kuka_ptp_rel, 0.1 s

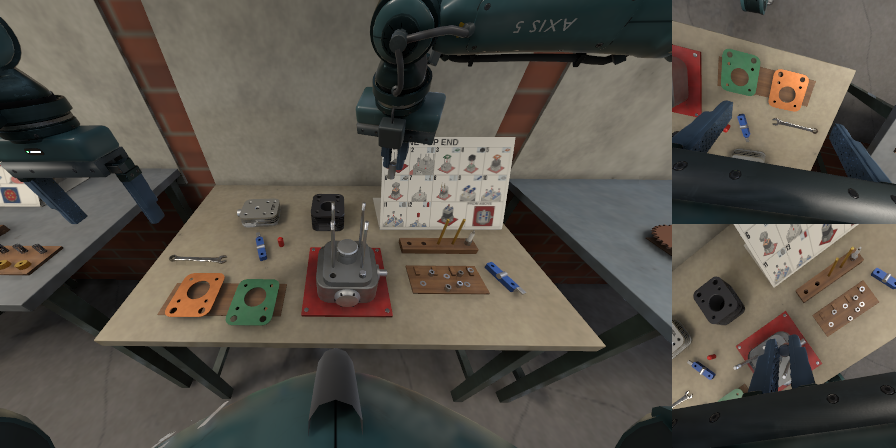R joints 127 25 -105 99 -83 89 -87, 493 -105 346, 40 -17 -90, -40 -92 0, 13. L joints 135 69 -112 111 112 -103 42, 376 332 317, 0 -1 -100, 0 100 -1, 110. Torso joints 351. Base. Head 0 41. Camera 114 0 526, 75 0 -66, 0 -100 0

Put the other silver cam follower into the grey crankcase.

R: PTP_REL {A1 -0.05, A2 -1.15, A3 0.55, A4 2.35, A5 -0.13, A6 -2.24, A7 -1.11}
R: GRIP(0.4)
L: PTP_REL {A1 0.01, A2 -0.02, A3 0.01, A4 0.04, A5 0.01, A6 0.00, A7 0.06}
